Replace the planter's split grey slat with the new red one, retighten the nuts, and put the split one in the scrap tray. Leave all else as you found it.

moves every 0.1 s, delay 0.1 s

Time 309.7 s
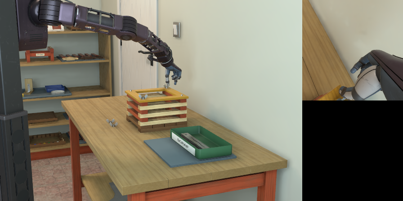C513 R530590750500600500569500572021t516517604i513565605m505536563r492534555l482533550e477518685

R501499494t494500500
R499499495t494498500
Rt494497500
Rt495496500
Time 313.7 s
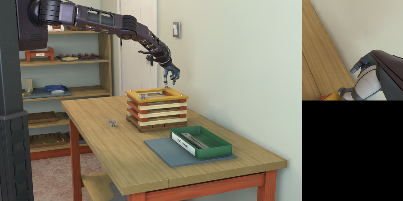C513 R528590751500600500569500572024t517514604i513565605m505536563r492534555l482533550e477518685

R506499491t495504500
R504499490
R503499489t494500500
R501500489t494499500
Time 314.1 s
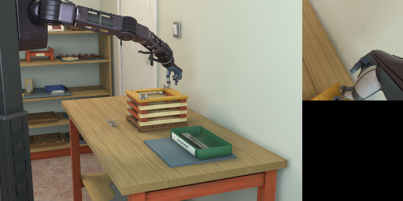C513 R531591749500600500569500572019t516518604i513565605m505536563r492534555l482533550e477519684

R498500489t494497500
R495500489t495495500
R492499490t496494500e506490488
R490499491t498492501e505488489
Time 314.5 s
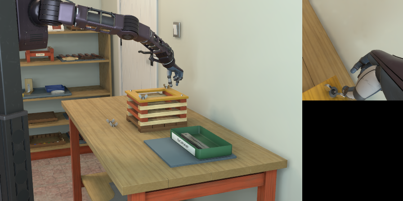C513 R531591745500600500569500572018t511520604i513565605m505536563r492534555l482533550e479517680

R488499494t499492501
R487500497t501493501
R487499500t503494500
R488499502500503500500t504496500
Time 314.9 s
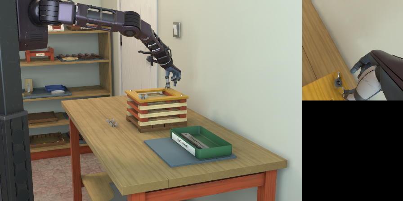C513 R528591743500600500569500572024t508514604i513565605m505536563r492534555l482533550e481513676

R490499503500508500500t505499500i500499500
R492499504500512500500t505505500i500497500m500500499
R493499504500514500500t504509500i500494500m500500497r500500498l500501498
R494499504500514500500t504508500l501500498
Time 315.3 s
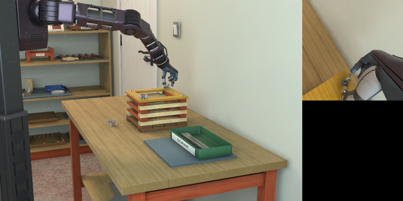C513 R525591743500600500575500566025t509512604i513564605m505536562r492534555l482533550e481512677

R495499503500514500500t504508499i501496499m500500497r500500497l501500498
R497499501501511500500t504508499i500496499m500500497l500500498
R497498499t504508499r500500498l500500498
R497497497t504506500i500498500m500500498r500501498
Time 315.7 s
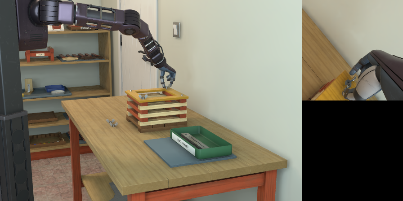C513 R524591744500600500585500553017t509517604i513558605m506537559r492534552l482533547e481512678

R497497496t503506500i500498500m500500498l500501499
R498497497500503500500t503506500i500498500l500501499
R498498498501508501500i500497499r499501499
R499498499502514501500t502505499i500496499e499499505
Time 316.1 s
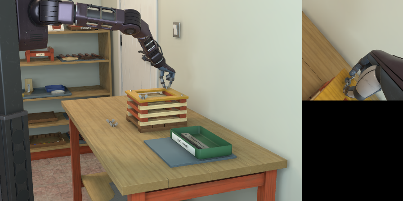C513 R523590743500600500586500551012t510522604i513557605m506537556r492535551l482534546e481512676

R499499499502518501500i500496499
R499498499503520501500
R498498499503520501500
R498499499503520501500
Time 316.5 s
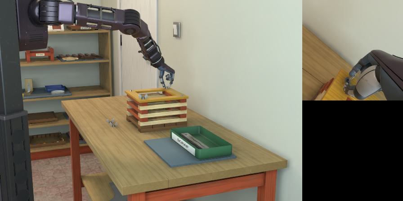C513 R523590743499600504595500532010t510524604i513556604m506537556r491535550l482534545e481512678

R498499499503520500500
R498499499503521500500
R498499499503520500500
R498499499503520500500
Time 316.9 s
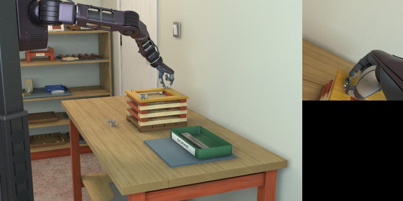C513 R523590743500600508600500505009t510524604i513555604m506537556r491535550l482534545e480513681

R498499499503520499500e495502512
R498499499503521499500
R498499499503520499500
R498499499503520499500
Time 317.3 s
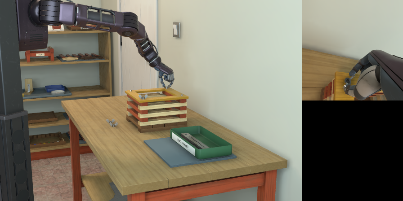C513 R523590743503599512598500479009t510524604i513555604m506537556r491535550l482534545e478514685

R498499499503520499500
R498499499503521498500
R497499499503520498500
R497499499503519498500
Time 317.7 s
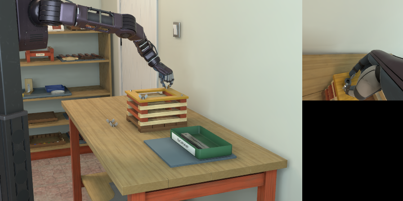C513 R523590742508599515589500454009t509524604i513555604m506537556r491535550l482534545e475517690

R498499500502517499500
R498499500501512499500
Ri500497500
R498498500499499500500
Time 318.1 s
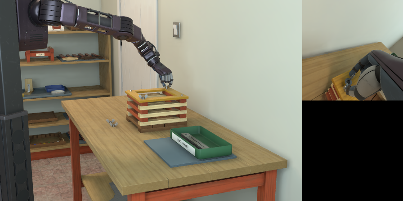C513 R523590742513598516576500435009t509524603i513555604m506537556r491535550l482534545e472519695

R499497500497494502500t504499500i499500500m500500503r500499502l500500501
R499494500495488503500t504496501i499503500m500500505r500499504l500500503
R499490500493485504500t503495501i499504500m500500505r500500503l501499504e505489497
R499486500492484505500t503495501i499504500m500500504r500501503
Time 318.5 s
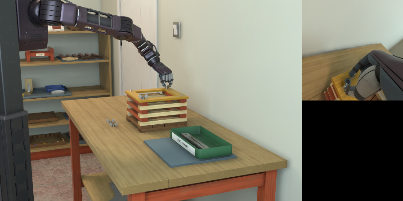C513 R523590742510599513580500440011t510523604i513556605m506536558r491534552l482534546e473519694

R500484500493486504500t502497501r500500502l501499502
R500488500495490503500t501499500
Rl500500501
Rr500499501
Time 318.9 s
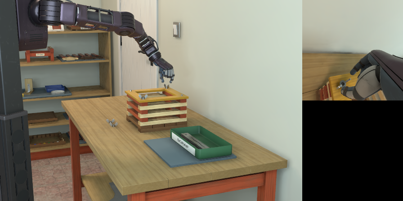C513 R523585742503600505590500456017t513518605i512560605m506536562r491534555l482533550e475514693

hold
Ri500499500
R498497500500499500500t499505500i500496500
R496490498500497500500
R491485495499493499500t500504500
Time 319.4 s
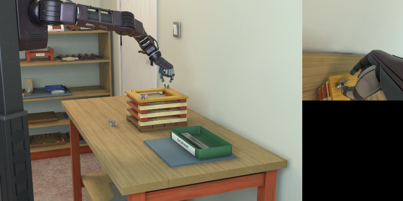C513 R523584742502600504591500458014t513521604i512559605m506536562r491534556l482533550e475514693

R480487487497483498500t500504500i500496500
R468494480494473497500i500496500
R460498475493467496500t500499500i500499500e516483458
R458500474493466496500t501505499i501495499m500500499r500500499l500500499e512484461
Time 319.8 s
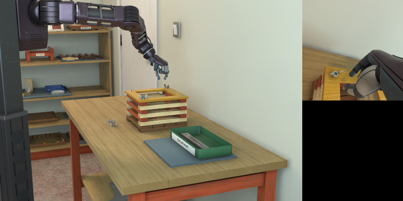C513 R515580737505600500598495482007t512525604i513554605m506536562r491534556l482533550e480508683

R458500474493465497500t501500500i501500500m499500500l501500500
R458501474493465497500t501505499i501496499m500500499l500500499
R459500475493465497500t500504499i500497499m500500498r500500498l500500498
R459500475493465497500i500496499m500500497r500500497l500500498
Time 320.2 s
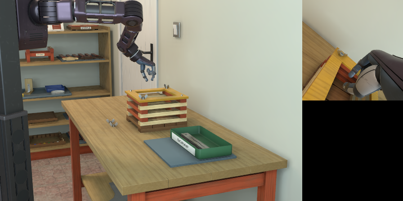C513 R500581727511599495595491528004t513527604i514552604m505536561r491534555l482533550e484503668

R458500475493465497500l501500498
R458500474493465496500m500500497r500500498l501500498e500507458
R459500475493466496500t500498501i500503501m500500503r500500503l500500502e497516455
R460501474493466496500t500502500i500499500m500500502r500501501l500500501e495515455
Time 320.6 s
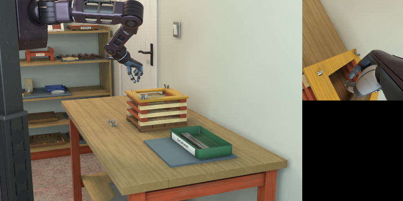C513 R484580718519598493572491569000t513531603i514549604m505536558r492533552l482533547e484503654

R460503474493465496500t499496501i499503501m500500502r500500502e493511460
R460507475493466497500i499502501m500500502r500500501l500500501e492510463
R462517476493468497500e492512472
R467527479494472497500t500498501r500500501e493515482
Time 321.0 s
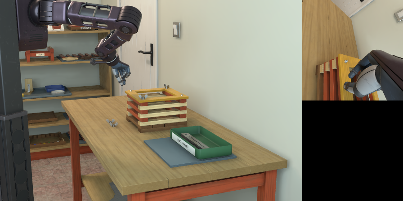C513 R469582708527596494534496594004t512528604i513552605m505536561r492533555l482533549e482509639

R479535486496481498500m500501501e495518495
R490539494e499518506
R497539499
R498539501
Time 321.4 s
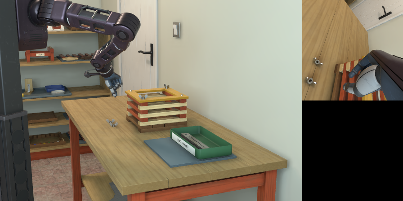C513 R462595703531595496512500599006t512526605i513552605m505537562r492533555l482533550e480515636

R499538501500500500500
R499538500
R499539500
R499537500
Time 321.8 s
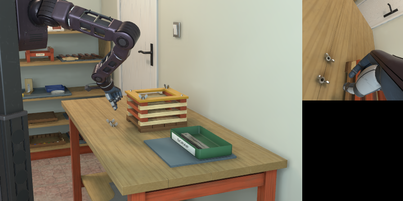C513 R462610703531595496512500599006t512526605i513552605m505537563r492533555l482533550e479523642

R499530501
R499522501e497512510
R499512500
hold
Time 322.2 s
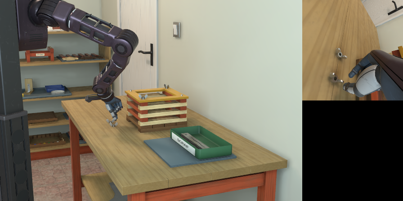C513 R462622703531595496512500599006t512526605i513552605m505537563r492533555l482533550e478531646

hold
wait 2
R500500501
hold
R500500501
